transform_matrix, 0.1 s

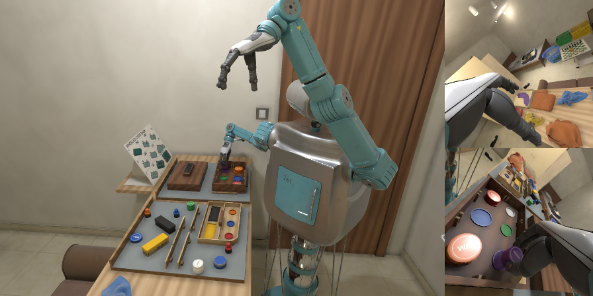R -66 -668 89, 3 -8 -100, 93 37 0, 33, tips 15 20 124, 24 68 125, 6 67 126. L 447 8 725, 19 0 -98, -98 0 -19, 96, tips 15 12 123, 21 -106 124, 4 -106 125. Base. Camera 927 525 847, -58 -71 -39, -77 64 -1
right matrix: -0.371 0.928 0.031 -0.066 0.925 0.373 -0.079 -0.668 -0.085 -0.001 -0.996 0.089; gripper: 0.033; thumb: 0.015 0.020 0.124; index: 0.024 0.068 0.125; middle: 0.006 0.067 0.126
left matrix: 0.000 -0.981 0.195 0.447 -1.000 -0.001 -0.002 0.008 0.002 -0.195 -0.981 0.725; gripper: 0.096; thumb: 0.015 0.012 0.123; index: 0.021 -0.106 0.124; middle: 0.004 -0.106 0.125
base: 0.000 0.000 0.000

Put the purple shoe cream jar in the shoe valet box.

right matrix: -0.368 0.928 0.054 -0.066 0.918 0.372 -0.139 -0.667 -0.149 -0.002 -0.989 0.069; gripper: 0.018; thumb: 0.016 0.038 0.121; index: 0.023 0.060 0.123; middle: 0.006 0.058 0.123
left matrix: 0.000 -0.981 0.195 0.447 -1.000 -0.001 -0.002 0.007 0.002 -0.195 -0.981 0.725
